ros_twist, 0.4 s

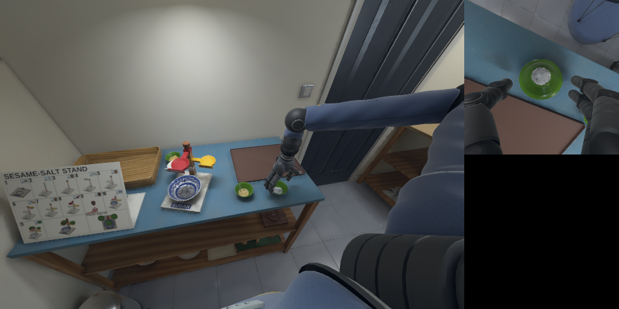R 526 -456 70, 0 0 -100, -16 99 0, 111, tips 0 -68 177, 15 66 178, -15 66 178. Base. Head -22 40. Camera 134 -40 702, 71 -28 -64, -37 -93 0

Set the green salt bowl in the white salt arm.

twist: {linear: {x: -0.002, y: -0.002, z: -0.061}, angular: {x: -0.01, y: -0.02, z: 0.00}}
gripper: {position: 0.111}
thumb: {thumb_x: 0.000, thumb_y: 0.000, thumb_z: 0.000}
index: {index_x: 0.000, index_y: 0.000, index_z: 0.000}
middle: {middle_x: 0.000, middle_y: 0.000, middle_z: 0.000}
cmd_vel: {linear: {x: 0.000, y: 0.000}, angular: {z: 0.000}}
head: {pan: 0.00, tilt: 0.00}
